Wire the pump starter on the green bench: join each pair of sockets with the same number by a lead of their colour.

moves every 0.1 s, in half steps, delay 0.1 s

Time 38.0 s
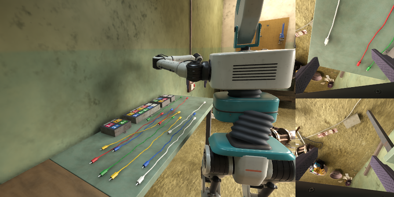C514 R695566559509591542406494533128e746507479 L592566580508591541400506506128e516507530

L498500499 B507500542
B507501549
B508501555
L498500499 B509500560
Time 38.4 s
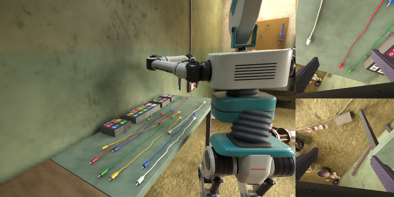C514 R678566572503591542402494520128e739507501 L573566578503591542400506493128e504507517

R499500502 B509500565
B509501570
R498500499500498500500 L498500499 B510501573
R498500499 B511501576
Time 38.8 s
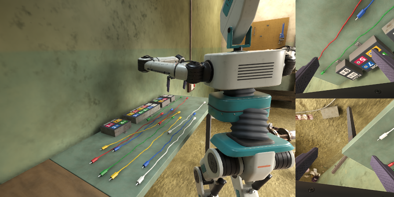C514 R645566588492591542400494495128e724507531 L542566569492591542405506469128e491507495

B511501578
B511501580
L499500498 B511501581
B511501580
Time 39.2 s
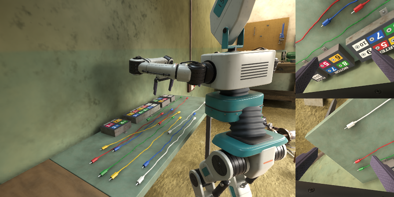C514 R613566595483591539404494473128e699507559 L517566553484591539414506449128e483507467

B511500578
B511500577
B510501574
B510501570
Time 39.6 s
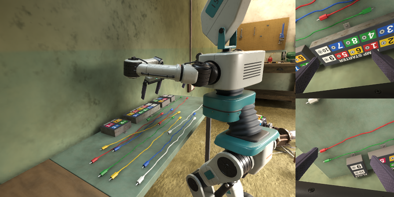C514 R578567594475591534413494451128e669507580 L494566531475591534429506430128e481507439

L500500500 B509501566
B508500562
B508500556
B507500550
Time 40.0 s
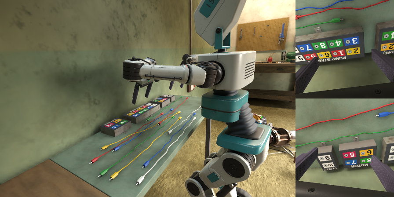C514 R549566587469591528424494435128e642507592 L479566509469591528444507417128e485507417

L501500502 B506501543
R502500501 B505501536
B504500529
B503500522
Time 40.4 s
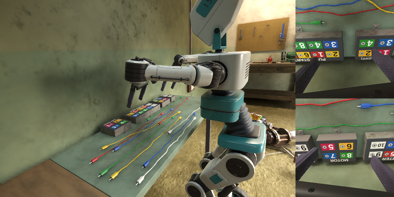C514 R533566581465591524432494427128e625507596 L473567495466591524454506411128e489507404

R502500501 B502500514
R502500501500502500500 L499500502
hold
hold
